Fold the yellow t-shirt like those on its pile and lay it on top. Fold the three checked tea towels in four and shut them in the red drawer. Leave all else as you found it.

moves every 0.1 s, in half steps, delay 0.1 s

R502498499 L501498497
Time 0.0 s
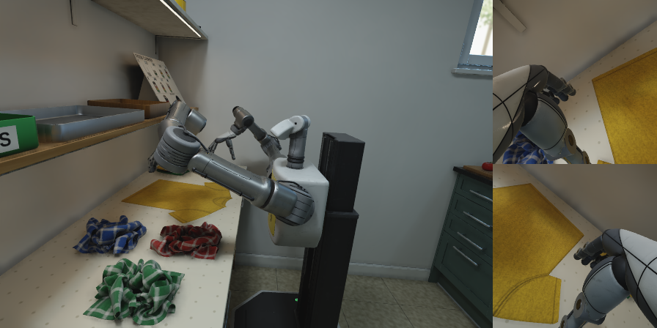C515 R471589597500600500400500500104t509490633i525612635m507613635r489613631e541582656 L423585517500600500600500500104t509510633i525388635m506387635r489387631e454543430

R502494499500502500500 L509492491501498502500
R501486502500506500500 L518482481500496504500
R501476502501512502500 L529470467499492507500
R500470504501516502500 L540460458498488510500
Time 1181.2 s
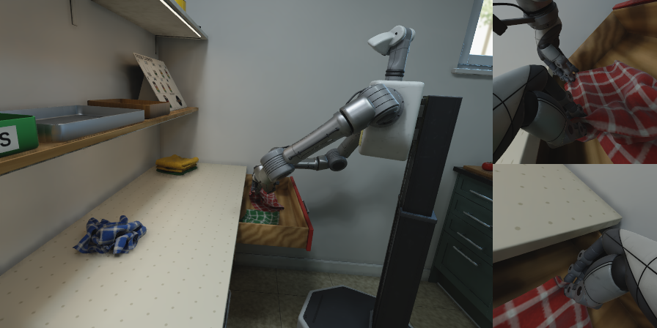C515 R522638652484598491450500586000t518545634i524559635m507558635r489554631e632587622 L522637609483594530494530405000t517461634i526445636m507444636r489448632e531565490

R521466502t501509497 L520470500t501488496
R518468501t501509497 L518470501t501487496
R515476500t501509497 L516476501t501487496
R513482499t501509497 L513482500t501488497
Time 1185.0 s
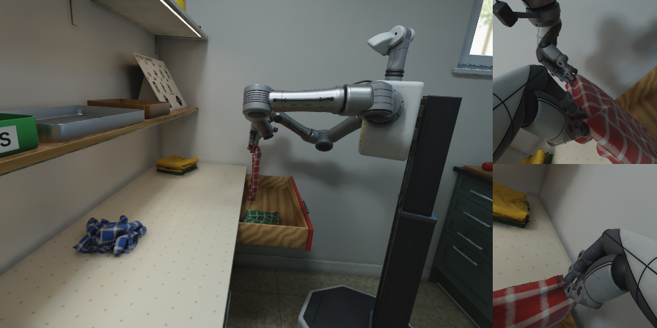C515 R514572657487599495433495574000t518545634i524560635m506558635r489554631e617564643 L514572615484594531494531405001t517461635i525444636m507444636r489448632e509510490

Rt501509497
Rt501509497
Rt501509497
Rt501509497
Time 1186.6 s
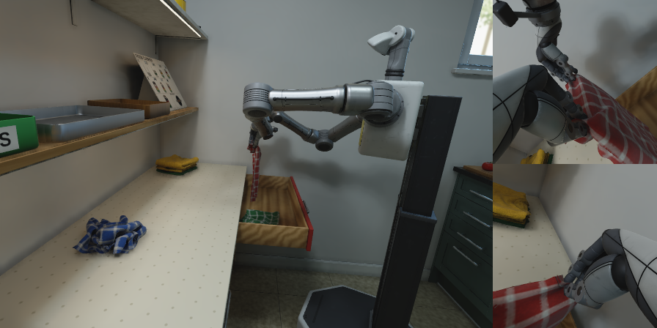C515 R514572657487599495433495574000t518544634i524559635m506558635r489554631e617564643 L514572615484594531494531405001t517461635i525444636m507444636r489448632e509509491

R488502499t501509497 L490504498
R482508499t501509497 L481510498
R482512499499498498500t501509497 L481516498
R490516498t501509497 L490518498499500503500
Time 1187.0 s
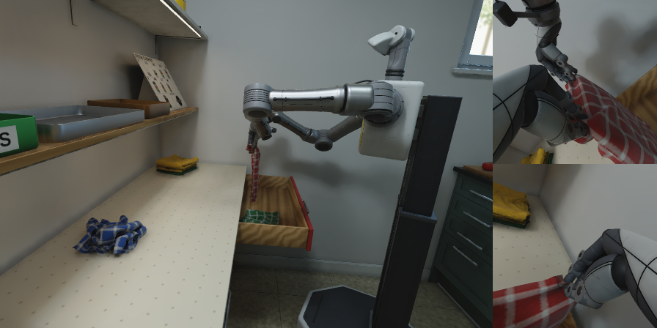C515 R512574657487599495433495574000t518544634i524559635m506558635r489554631e616564642 L511574615484594531494531405001t517461635i525444636m507444636r489448632e509510491

R508518499t501509497 L510518498
R529520500t501509497 L530520497
R544518500t501509497 L543520498
R550520499t501509497 L549522497
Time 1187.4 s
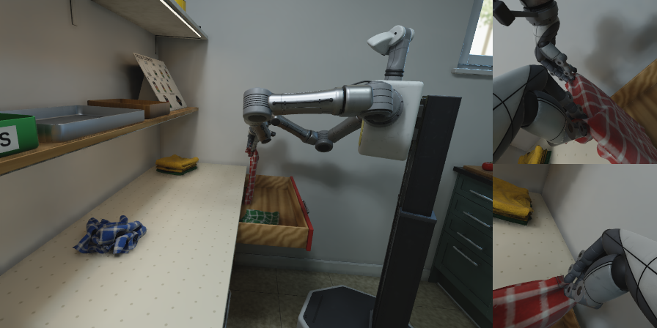C515 R513578657488599495433496574000t518544634i524559635m506558635r489554631e618566642 L512578615483594531494530405001t517461635i525444636m507444636r489448632e510514491

R548522498t501509497 L547524496
R540526497t501509497 L543524498
R537526499t501509497e537516503 L539526498
R537524499t501509497e535514504 L536526497
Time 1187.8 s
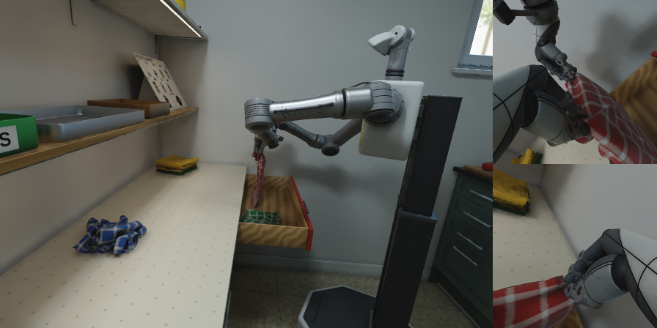C515 R523583657487599495433495574000t518544634i524559635m506558635r489554631e628571642 L522583615483594531494530405001t517461635i525444636m507444636r489448632e511522492

R537526499t501509497e535514499 L536526497e508530507
R536528497t501509497e534514498 L536528497e510530508
R534528498t501509497 L534528498e512536508
R534528498t501509497 L534528498e511534506
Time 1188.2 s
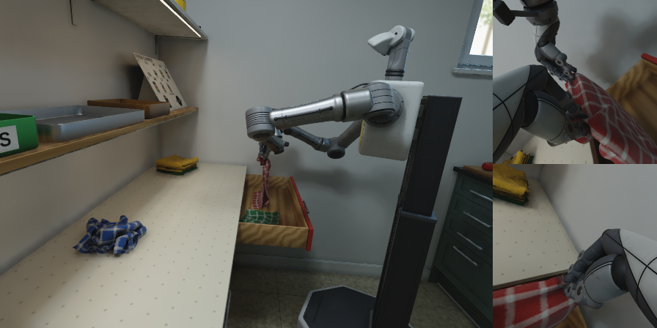C515 R531589657487599495433495574000t518544634i524559635m506558635r489554631e636575642 L530590615483594531494530405001t517461635i525444636m507444636r489448632e513529493

R534528498t501509497 L534528498
R534528498t501509497 L534530498
R534526498t501509497 L533528496
R534528498t501509497 L536528497
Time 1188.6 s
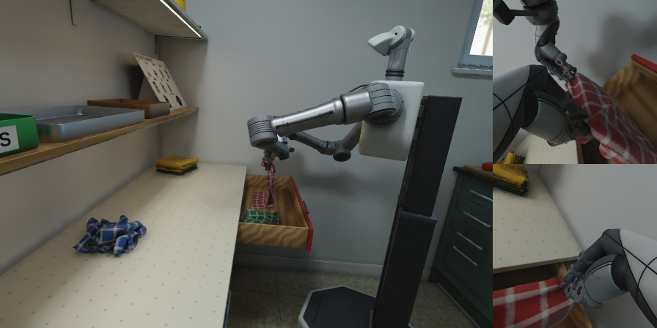C515 R538596657487599495433495574000t518544634i524559635m506558635r489554631e645578641 L537596615483594531494530405001t517461635i525444636m507444636r489448632e516537494

R534528498t501509497 L534528498
R535528499t501509497 L534528498
R535528499t501509497 L533528496
R534528498t501509497 L533528496
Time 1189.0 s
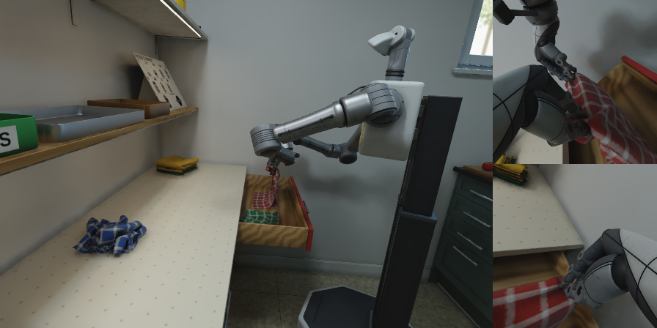C515 R545603657488599495433496574000t518544634i524559635m506558635r489554631e654581639 L544603615483594531494530405001t517461635i525444636m507444636r489448632e520545495

R533528496t501509497 L536528497e519530507
R533528496t501509497 L534528498e519528507
R534528498t501509497 L533530496e520530506
R532528498t501509497 L531528497e520532506
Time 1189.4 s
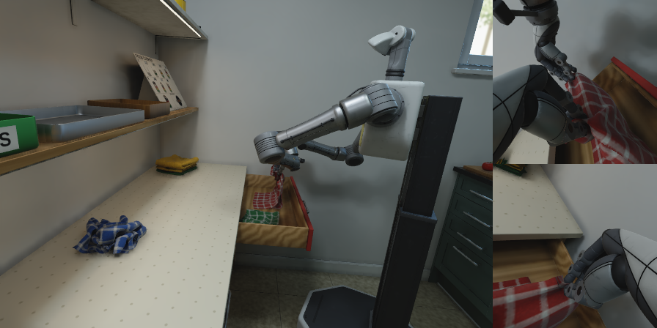C515 R552609657488599495433496574000t518544634i524559635m506558635r489554631e662583637 L551610615483594531494530405001t517461635i525444636m507444636r489448632e524552496

R530524497t501509497 L530526497e520528504
R523520498t501509497 L525520497e517522503
R519514498t501509497 L518514496e512516503
R513510499t501509497 L512510497e508512503
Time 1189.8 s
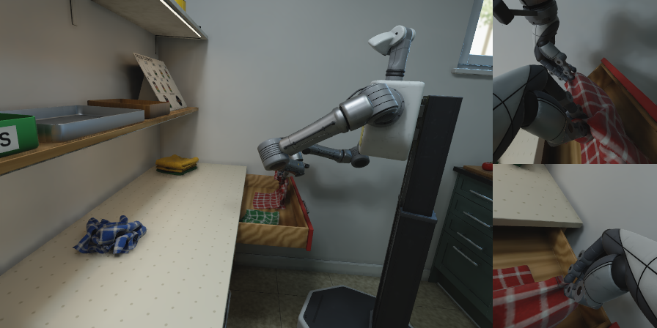C515 R558615657488599495433496574000t518544634i524559635m506558635r489554631e669584635 L558616615483594531494530405001t517461635i525444636m507444636r489448632e528558497

Rt501509497 Le503506503
R501498497t501509497
R501496497t501509497
Rt501509497
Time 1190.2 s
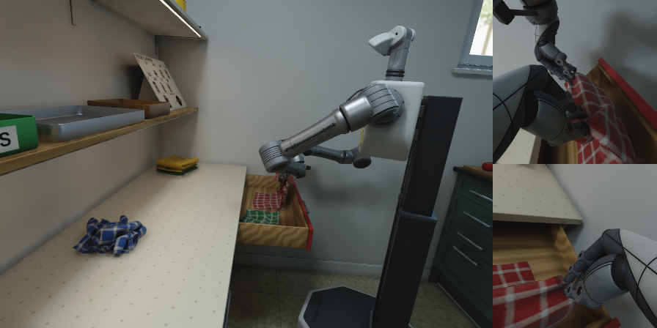C515 R560616657488599495433496574000t518544634i524559635m506558635r489554631e671584635 L559617615483594531494530405001t517461635i525444636m507444636r489448632e529560498

Rt501509497
Rt501509497
Rt501509497
R495500498t501509497 L494500496
R488500497t501509497 L486500498
R479504497t501509497 L477502497501500497500
R474508496t501509497 L472504495
